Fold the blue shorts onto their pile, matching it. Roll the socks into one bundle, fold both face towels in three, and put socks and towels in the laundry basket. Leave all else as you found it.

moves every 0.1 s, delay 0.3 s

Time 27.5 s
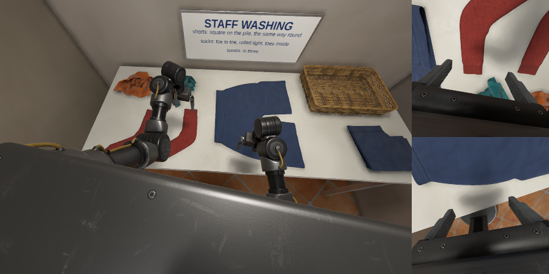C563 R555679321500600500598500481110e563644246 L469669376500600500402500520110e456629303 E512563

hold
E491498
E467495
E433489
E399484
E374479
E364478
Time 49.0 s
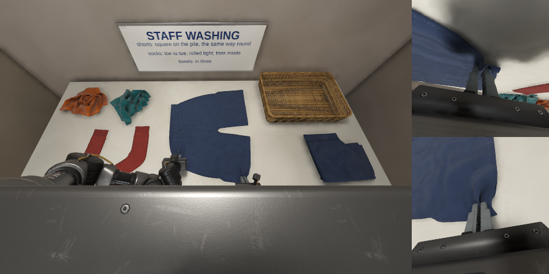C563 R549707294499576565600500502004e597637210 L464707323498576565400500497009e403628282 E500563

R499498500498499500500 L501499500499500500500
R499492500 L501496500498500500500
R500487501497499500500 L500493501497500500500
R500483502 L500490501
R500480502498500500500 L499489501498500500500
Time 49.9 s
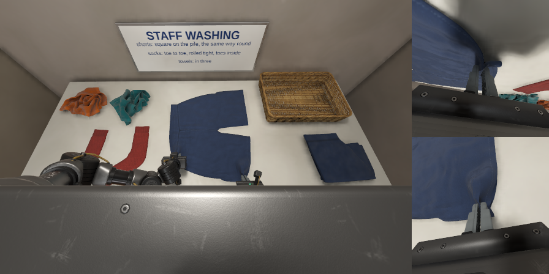C563 R548699295498579562600500503004e598637209 L464703323498579562400500498009e399627282 E500563

R500474511497500499500 L500485506497500500500
R500473514497500499500 L500485507497500500500
R500472515497501499500 L500485508497500500500
R499473517497501500500 L500485509497500500500
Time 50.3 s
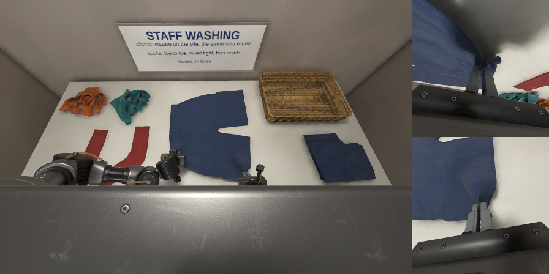C563 R548690297498581558600501503004e594638210 L465697325499581559400500498009e396626280 E500563

R499473519497500500500e430512510 L500485510497500500500
R500475521497500499500e403508513 L499486511497500500500
R500480517497500499500e398502517 L499487512497500500500
R499490509 L499491509
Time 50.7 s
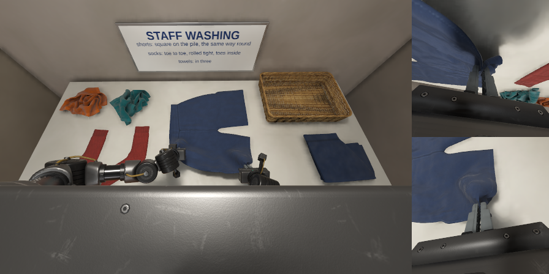C563 R548679304498583555600501503004e578643214 L465692328499583555400500498009e394628274 E500563

hold
hold
hold
hold
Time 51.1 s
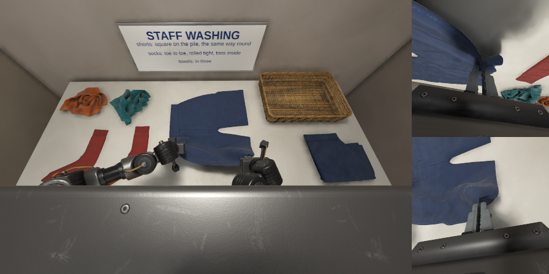C563 R548673309498585553600500503004e553643218 L465687332499585552400500498009e397632267 E500563

hold
L498500500
hold
hold
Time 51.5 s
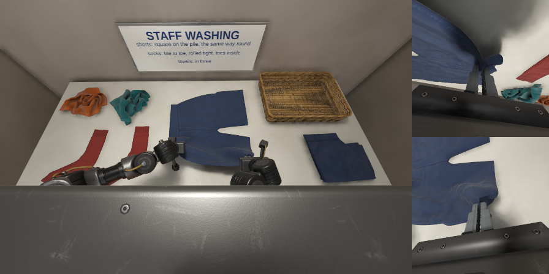C563 R548673309498585553600500503004e551643218 L464687332499585552400500498009e396632268 E500563

hold
hold
hold
hold
